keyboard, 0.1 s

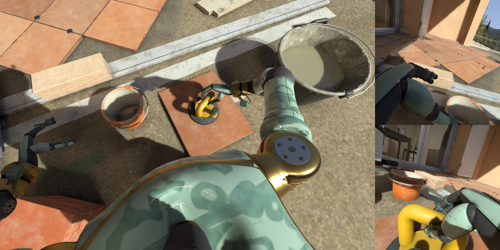R 83 624 350, -58 76 -30, -75 -34 57, 20, tips 13 25 104, 17 59 105, 3 57 104. L -357 446 151, 55 49 67, 77 2 -64, 81, tips 13 10 103, 18 -89 104, 3 -89 105. Camera 738, 0 93 36, 100 0 0

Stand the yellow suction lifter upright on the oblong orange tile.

R> x15
